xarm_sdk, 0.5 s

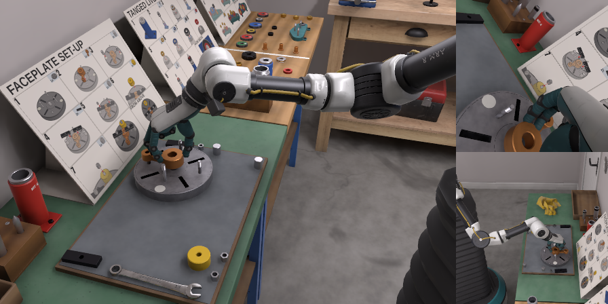R 500 -505 80, 2 -6 -100, 100 -1 2, 42, tips 15 16 124, 25 72 126, 5 72 125, -10 43 56, -22 42 51. Base. Camera 520 268 633, -15 -80 -58, -98 19 0
arm.set_servo_cartesian([500.4, -504.7, 79.5, 178.7, 3.3, 89.6])
arm.set_gripper_position(368)
arm.move_thumb(15.2, 15.6, 124.3)
arm.move_index(24.8, 71.9, 125.8)
arm.move_middle(5.5, 72.4, 125.3)
arm.move_ring(-10.5, 42.6, 55.7)
arm.move_little(-22.2, 42.1, 50.6)
base.move(0.0, 0.0, 0.0)

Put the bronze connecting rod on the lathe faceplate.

arm.set_servo_cartesian([500.5, -504.1, 69.0, 178.6, 3.4, 89.6])
arm.set_gripper_position(239)
arm.move_thumb(18.4, 52.2, 113.2)
arm.move_index(21.1, 51.4, 120.2)
arm.move_middle(5.3, 54.9, 119.1)
arm.move_ring(-10.7, 42.8, 55.6)
arm.move_little(-21.5, 41.3, 51.2)
base.move(0.0, -0.1, 0.0)
